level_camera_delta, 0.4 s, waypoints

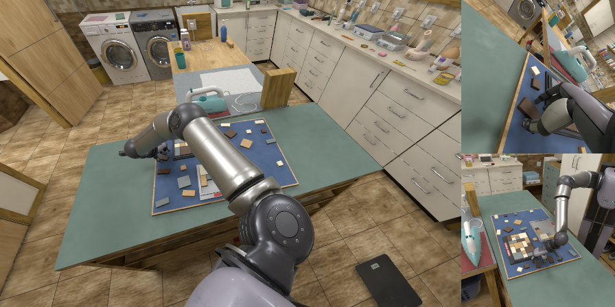R -315 607 453, 0 100 0, 22 0 98, 22, tips 13 15 104, 13 64 105, 5 37 62, -8 34 56. Base. Head -57 52. Camera 634, 0 79 61, 100 0 0

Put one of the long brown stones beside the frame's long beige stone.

R500502500500500500490t500506500i500495500m500500500r500500499 B500500500
